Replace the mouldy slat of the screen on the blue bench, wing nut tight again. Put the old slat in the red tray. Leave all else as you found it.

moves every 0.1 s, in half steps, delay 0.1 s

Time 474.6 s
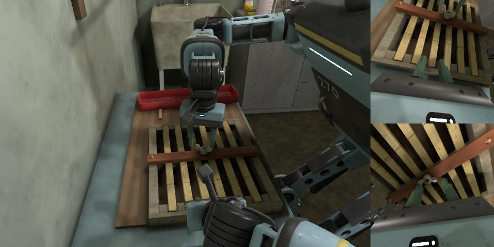C535 R510615387500600500402500520049e517559465 L510622344489564576599500514030e579571263

R468500450500474500500
R458500473500474500500
R456500495498476500500
R461502519498476500500
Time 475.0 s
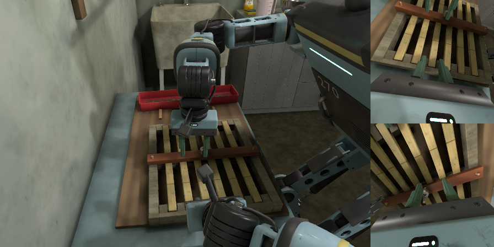C535 R503615379500600500400500500049e518558454 L510622344489564576599500514030e579571263

R475502540500474500500
R491502549500474500500
R507500548500476500500
R528500532500474500500
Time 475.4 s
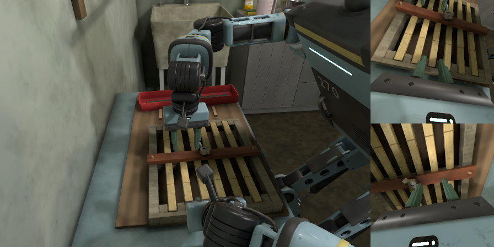C535 R499615387500600500402500481049e517558460 L510622344489564576599500514030e579571263

R541502511500474500500
R545502485500474500500
R542502463502474500500
R532502446502474498500
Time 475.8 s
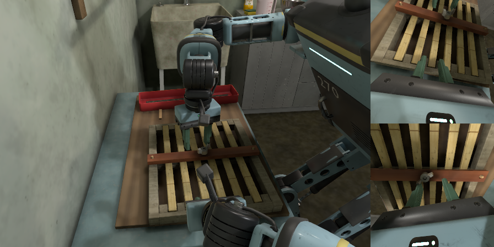C535 R507615387499600499408499461049e517558465 L510622344489564576599500514030e579571263

R518502439500476498500
R494500446500476500500
R475500462500474500500
R461500483500474500500
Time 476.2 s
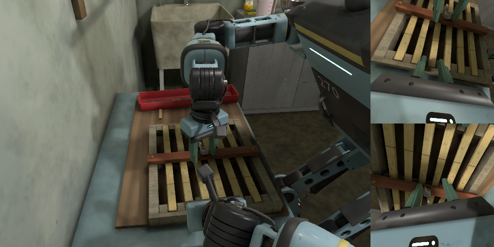C535 R509615376500600500417500444049e518558453 L510622344489564576599500514030e579571263

R454500503498476500500
R457500523498476500500
R467502538500474500500
R489502543500474500500
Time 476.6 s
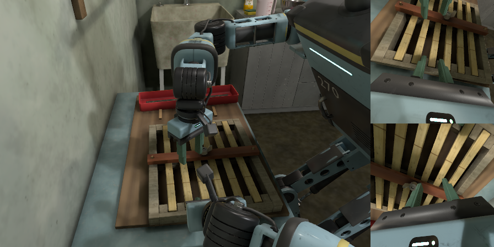C535 R501615378500600500429500429049e518558452 L510622344489564576599500514030e579571263

R515502539500474500500
R536502526500476500500e498490532
R551502511502476500500e499490518
R555500490502474500500e500498496
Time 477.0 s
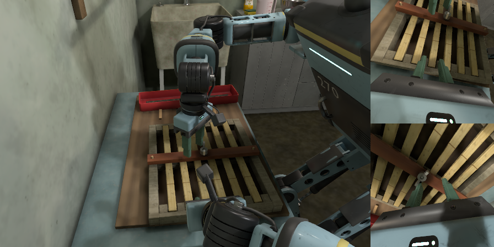C535 R505615385500600500444499417049e517557461 L510622344489564576599500514030e579571263

R554502470500474498500
R539502457500474498500
R517500453500474500500
R493500454500474500500
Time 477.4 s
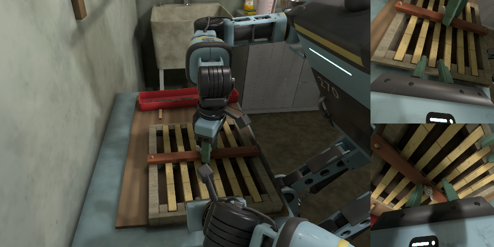C535 R515615378500600500462500407049e517557457 L510622344489564576599500514030e579571263

R473502464500476498500
R459502483500476500500
R450502503500474500500
R457500523500474500500
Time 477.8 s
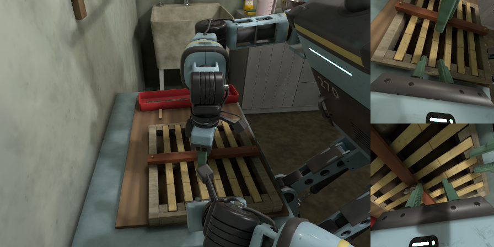C535 R509616372500600500481500402049e518557449 L510622344489564576599500514030e579571263

R472500536500476500500
R497502542500476500500
R519502543500474500500
R540502533500474500500
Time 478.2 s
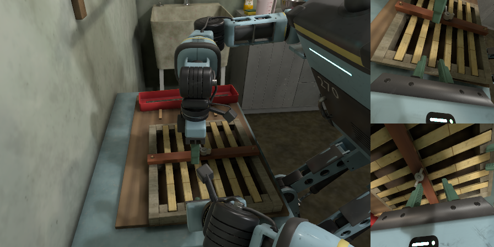C535 R505616380500600500500500400049e517557455 L510622344489564576599500514030e579571263

R555500518500474500500
R560500498502474498500
R553502480502476498500
R536502465500476500500
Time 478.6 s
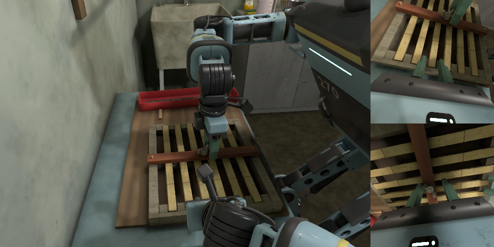C535 R517616383500600500520500402049e517557460 L510622344489564576599500514030e579571263

R515502457500474500500
R487500459500474498500
R466500466500474498500
R455500483500474500500
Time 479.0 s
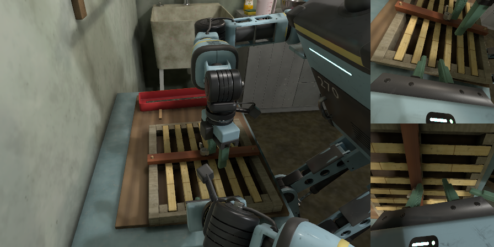C535 R518616374500600500539500408049e518557452 L510622344489564576599500514030e579571263

R456500499500476500500
R472494504500486500500
R490488505498496500487
R499484512
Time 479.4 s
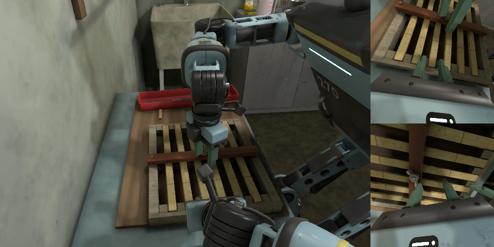C535 R511615374501600500552500414049e518557450 L510622344489564576599500514030e579571263

R500484526
R501490540
R501496546
R501500538
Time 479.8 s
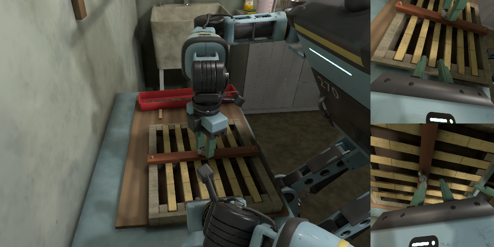C535 R511612380500600499552499414036e517555456 L510622344489564576599500514030e579571263

R500500524
R499502512502500500500
hold
hold
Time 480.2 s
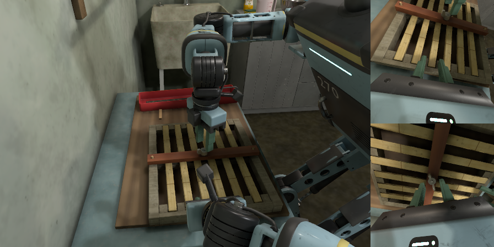C535 R511612385500600500552500414036e517555462 L510622344489564576599500514030e579571263

R500500500
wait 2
R498508500500500500496
R498514500
R498522500
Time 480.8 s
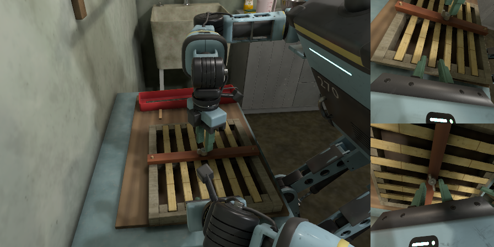C535 R511613385500600500552500414032e517555462 L510622344489564576599500514030e579571263

R498526500
R500524500
R500518498
R498510498
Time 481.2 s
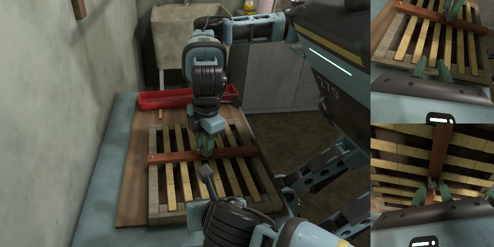C535 R511618385500600500552500414032e517558462 L510622344489564576599500514030e579571263

hold
hold
R500500500500500500468
hold
hold
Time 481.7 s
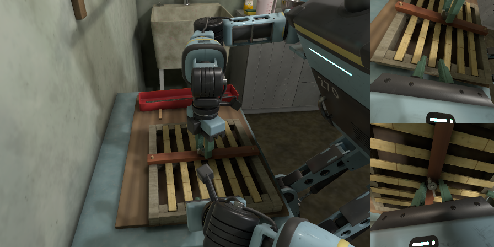C535 R511619385500600500552500414030e517558462 L510622344489564576599500514030e579571263

hold
R498500498500504500500
R498500498500516500500
R498500498500534500500e500494500
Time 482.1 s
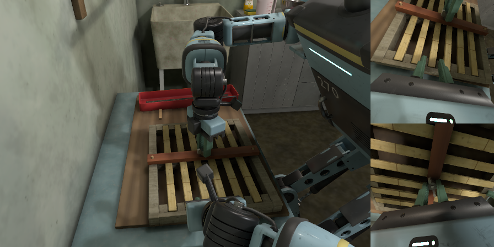C535 R511619385500600500551500414020e517558462 L510622344489564576599500514030e579571263

R498500500500558500500
R498500500500576500500
R498500500500584502500
R498500500500584502500
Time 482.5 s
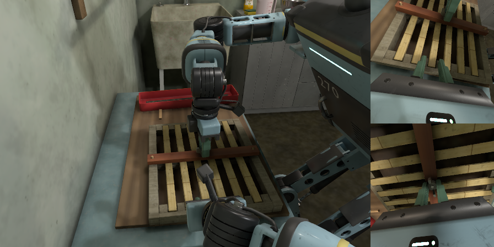C535 R511619385500600500512500401020e517558462 L510622344489564576599500514030e579571263

R498500500500582502500
R498500500500584502500
R498500500500584502500
R498500500500582502500
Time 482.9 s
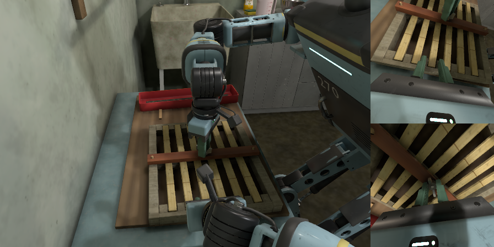C535 R511619385501600500451500413020e517560462 L510622344489564576599500514030e579571263

R498500500500582502500
R498500500502584502500
R500500500502584502500
R500500500500582502500
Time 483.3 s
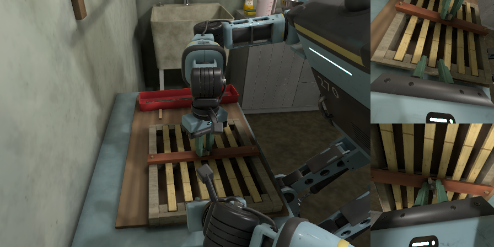C535 R511619385501600500409500459020e518562462 L510622344489564576599500514030e579571263

R500500500500566502500e500498500
R500500500500546502500
R500500500500524502500
R500500500500510500500
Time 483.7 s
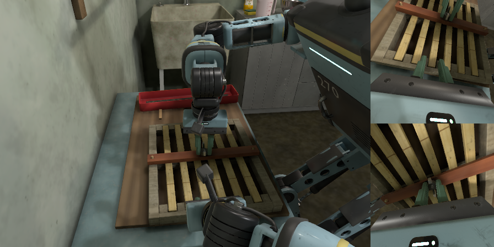C535 R511619385500600500400500507020e518562462 L510622344489564576599500514030e579570263

hold
hold
R500500500500518500500
R500500500500534500500
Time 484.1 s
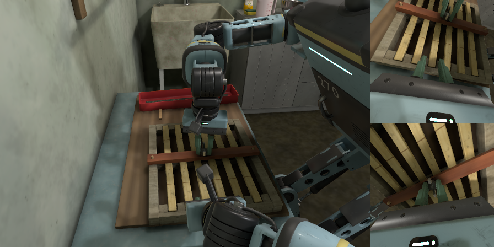C535 R511619385500600500401500510020e518562462 L510622344489564576599500514030e579571263

R500500500500540500500
R500500500502536500500
R500500500502522500500
R500500500500510500500
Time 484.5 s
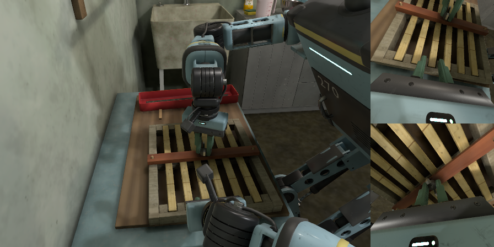C535 R511619385500600500407500536019e518563462 L510622344489564576599500514030e579571263

hold
hold
R500500500500520500500
R500500500500540500500
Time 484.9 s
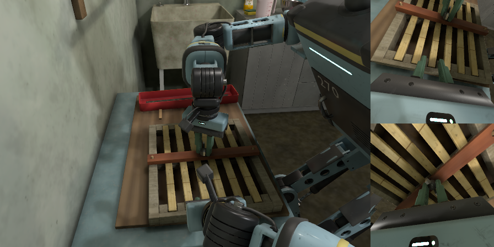C535 R511619385500600500408500539019e518563462 L510622344489564576599500514030e579571263

R500500500500548500500
R500500498500544500500
R500500498500530500500
hold
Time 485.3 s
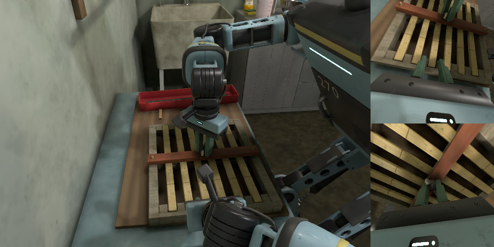C535 R511619385500600500424500565019e518564462 L510622344489564576599500514030e579571263

hold
R500500500500504500523
hold
hold
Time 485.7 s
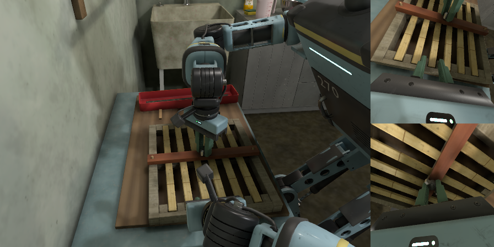C535 R511619385500600500427500568023e518564462 L510622344489564576599500514030e579571263

hold
R498500500 L502510500
R498486500 L502500500
R498466502 L504484496
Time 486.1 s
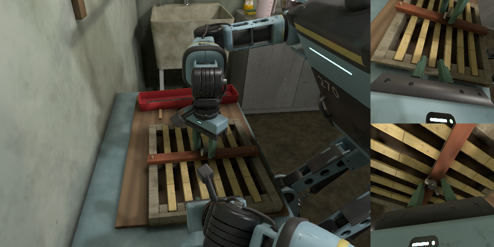C535 R511619385500600500427500569042e518564462 L510622344489564576599500514030e579571263

R501448514496500504500 L507456485
R502438530493500511538 L510436471500500500540
R502444554489500515500 L517432455500502500540
R499456574485500519500 L522436440500502500540
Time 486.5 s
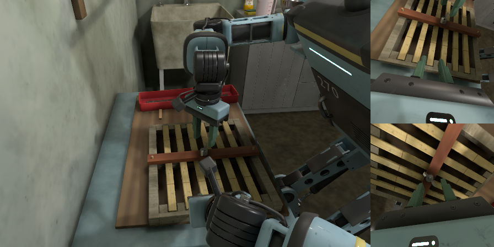C535 R511608389496600497428499569049e518559467 L511614341489565576599500514031e582567261

R500464586482500523500 L523438432500500500534
R502464588482500523500e539486622 L524442434
R502466586484500523500e548486619 L518456449
R502468580483500521500 L510472467
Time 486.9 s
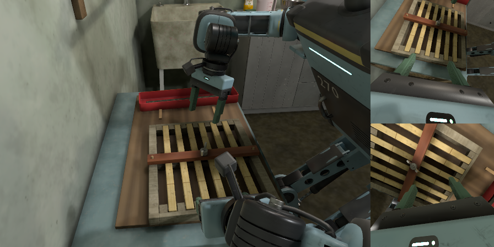C535 R511599407479597484428496569080e523555492 L517600327489565576599499515080e593560256

R500476562487500517500 L503488484
R499484542493500511500
R499492520496500504500
hold
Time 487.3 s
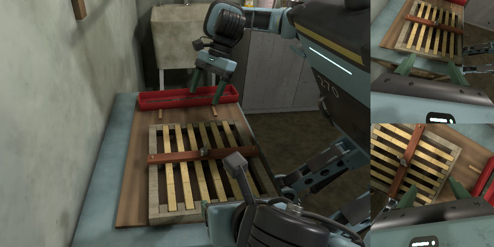C535 R511593421467591475429493570080e534555511 L518596323489565576599499514080e596559255

hold
hold
hold
hold
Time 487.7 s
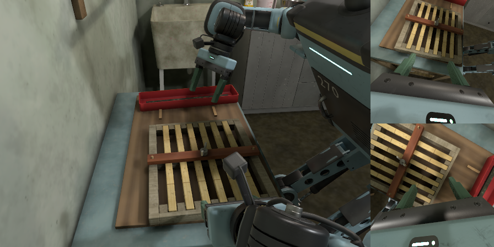C535 R511593421466591474429493570080e535555512 L518596322489565576599499514080e596559255

hold
hold
hold
hold
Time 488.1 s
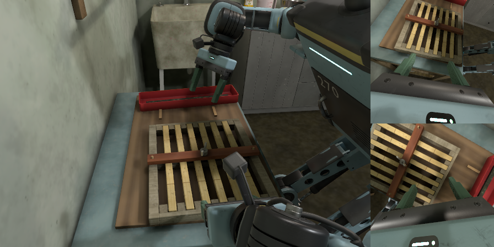C535 R511593421466591475429493570080e535555512 L518596323490565576599499514080e596559255

done
